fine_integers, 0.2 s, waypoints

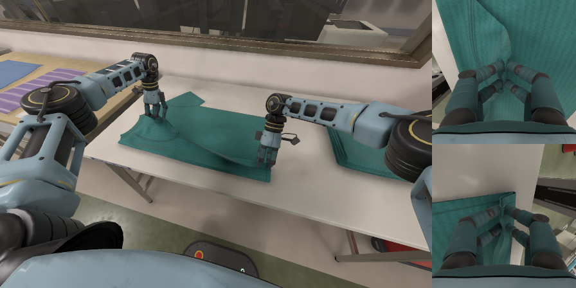R 450 -76 44, -51 0 -86, -86 0 51, 0, tips 19 -9 128, 19 6 127, -19 8 128, -19 -9 128. L 560 409 78, -16 0 -99, 99 0 -16, 0, tips 19 10 128, 19 -7 128, -19 -9 128, -19 7 128. Base. Head 15 50. Camera 129 21 508, 62 17 -77, 26 -97 0
45020,-7613,4403,19147,-19232,-5227,0,1865,-886,12772,1857,572,12732,-1857,787,12838,-1857,-856,12825,55951,40877,7834,-21414,-21388,1697,9,1867,957,12834,1857,-672,12766,-1857,-851,12848,-1857,735,12840,0,0,0,2624,8728

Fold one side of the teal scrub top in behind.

45291,-7615,3660,18974,-19054,-5479,0,1866,1660,11100,1857,-2951,9791,-1857,-3028,9691,-1857,3003,9627,56851,40877,5611,-21399,-21396,1725,0,1863,-1714,11143,1857,2931,9763,-1857,2947,9648,-1857,-3039,9649,4,4,-1,2602,8723
